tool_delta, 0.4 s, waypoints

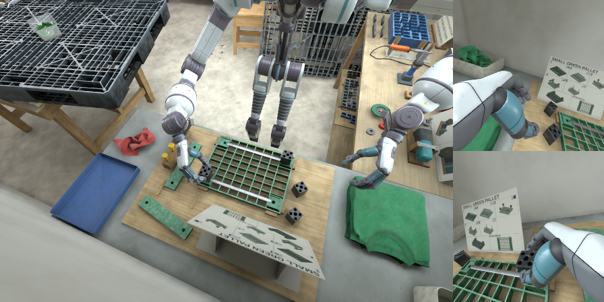R -136 836 412, 69 67 -27, -37 0 -93, 41, tips 21 26 153, 30 87 154, 6 88 154. L 436 734 348, -70 71 -8, -10 0 99, 61, tips 22 -17 153, 30 -98 155, 6 -99 154. Base. Camera 1726, -4 85 53, 100 5 0

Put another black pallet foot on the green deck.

R498499502501501501485t501517496i500488497m500494498 L500500500500500500499t500500500i500501500m500500500 B500500500
